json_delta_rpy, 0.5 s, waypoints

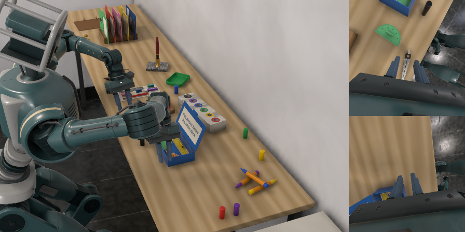R 407 -211 74, 0 -25 -97, -100 -2 0, 21. L 366 169 74, 10 -36 -93, -97 -25 0, 37. Base. Camera 19 -1348 1020, 29 79 -54, 94 -35 0

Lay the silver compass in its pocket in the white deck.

{"left": {"position": {"x": -1.9, "y": -15.1, "z": -55.2}, "rotation": {"roll": 0.0, "pitch": 0.0, "yaw": -0.5}}, "base": {"forward": -0.2, "left": -0.2, "turn_left": 0.0}}
